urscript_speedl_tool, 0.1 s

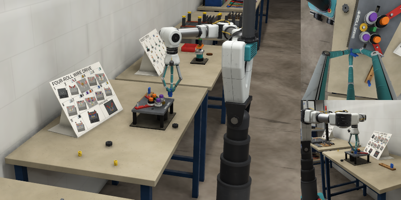R 109 780 2247, 0 100 0, -83 0 56, 6, tips 0 -7 199, 10 5 199, -9 5 199. Base. Camera 927, 0 35 94, 100 1 0

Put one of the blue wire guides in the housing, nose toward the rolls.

speedl(in_tool([0.003, 0.004, -0.044, 0.03, -0.03, 1.68]), a=5)
rq_move(255)
set_thumb([0.000, 0.000, 0.000])
set_index([0.000, 0.000, 0.000])
set_middle([0.000, 0.000, 0.000])
set_base([0.000, 0.000, 0.00])
